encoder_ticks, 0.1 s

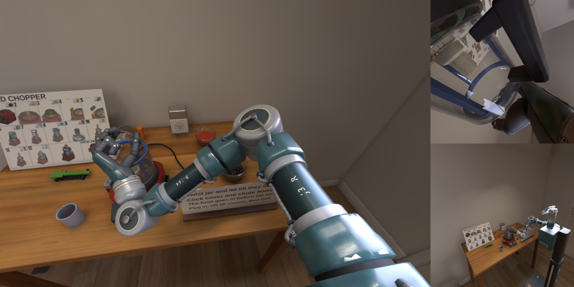R joints 92 0 -116 108 -31 -95 20, 530 182 267, 89 -25 37, 20 96 17, 41, tips 15 15 124, 24 71 125, 7 72 125, -10 43 56, -22 42 51. Torso joints 688. Base. Camera 137 -13 557, 74 -11 -67, -15 -99 0
3093,2054,725,3279,1697,964,2276,41,15,15,124,24,71,125,7,72,125,-10,43,56,-22,42,51,688,0,0,2048

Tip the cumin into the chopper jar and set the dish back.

3052,2077,776,3288,1697,998,2243,26,16,32,122,23,62,123,6,64,123,-10,43,56,-21,41,51,689,0,0,2048
